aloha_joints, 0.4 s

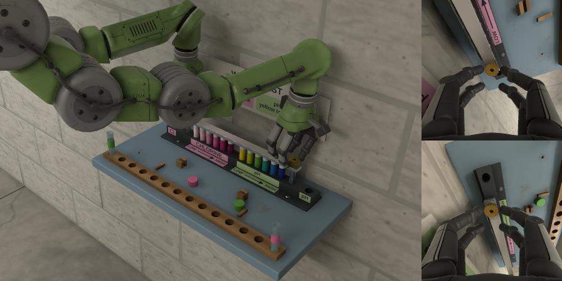R joints 18 37 25 35 145 121 -45, 635 -344 98, 2 11 -99, -97 22 0, 27, tips 19 -22 147, 18 22 147, -18 21 146, -18 -21 146. L joints -22 49 1 48 134 121 135, 638 -5 99, 4 8 -100, -91 42 0, 28, tips 19 22 146, 18 -22 146, -18 -22 147, -18 21 146. Torso joints 797. Base. Camera -230 -861 770, 63 56 -54, 66 -75 1
[-0.386, 0.859, 0.023, 0.832, 2.333, 2.104, 2.365, 0.22, 0.019, 0.022, 0.146, 0.018, -0.022, 0.146, -0.018, -0.022, 0.147, -0.018, 0.021, 0.146, 0.308, 0.637, 0.436, 0.620, 2.537, 2.103, -0.787, 0.22, 0.019, -0.022, 0.147, 0.018, 0.022, 0.147, -0.018, 0.021, 0.146, -0.018, -0.021, 0.146, 0.797, 0.000, 0.000, 0.000]

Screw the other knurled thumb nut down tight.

[-0.352, 0.830, 0.003, 0.927, 2.367, 2.192, 2.889, 0.22, 0.019, 0.021, 0.146, 0.018, -0.021, 0.147, -0.018, -0.021, 0.147, -0.018, 0.021, 0.146, 0.279, 0.525, 0.649, 0.513, 2.441, 2.105, -1.697, 0.22, 0.019, -0.021, 0.146, 0.018, 0.021, 0.147, -0.018, 0.022, 0.146, -0.018, -0.022, 0.146, 0.793, 0.000, 0.000, 0.000]
